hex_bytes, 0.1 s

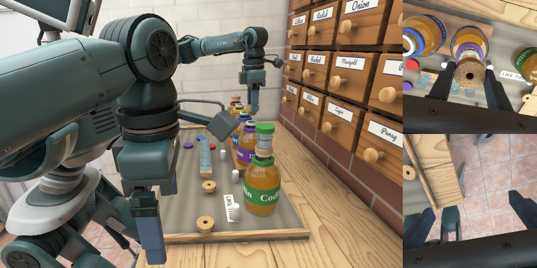R -62 209 228, 0 100 0, 0 0 -100, 110. L 161 193 692, 1 100 0, 1 0 -100, 42. Base. Camera 443, -2 38 93, 100 5 0

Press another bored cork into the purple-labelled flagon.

800800800800800800000800800800800800800B4A800800800
